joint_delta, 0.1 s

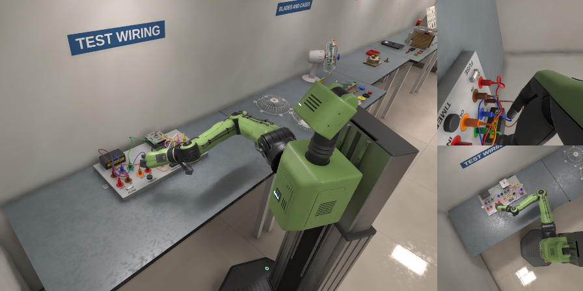R joints -16 70 124 -60 20, 479 -469 121, 31 -74 -60, 95 29 14, 15, tips 15 26 124, 15 68 125, 6 43 74, -10 40 66. Torso joints 578. Base. Camera 547 499 957, -29 -74 -61, -95 31 9

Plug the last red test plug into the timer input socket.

R591371475454391499t500500500i500500500m500500500r500500500 B500500500
